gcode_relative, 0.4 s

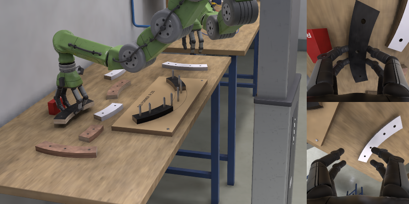R 335 -498 115, 0 0 -100, 65 -76 0, 65, tips 18 -40 146, 18 41 146, -18 41 147, -18 -40 146. L 612 109 36, 0 0 -100, -100 9 0, 38, tips 19 26 146, 18 -28 146, -18 -27 146, -18 26 146. Base. Camera -307 1518 710, 36 -86 -37, -93 -37 -5

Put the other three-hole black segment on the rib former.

T1 G91 G1 X0.0 Y0.0 Z0.0 A0.0 B0.0 C0.0 S65.5
T2 G91 G1 X-32.0 Y-22.7 Z67.7 A-0.1 B-0.1 C-16.6 S22.9
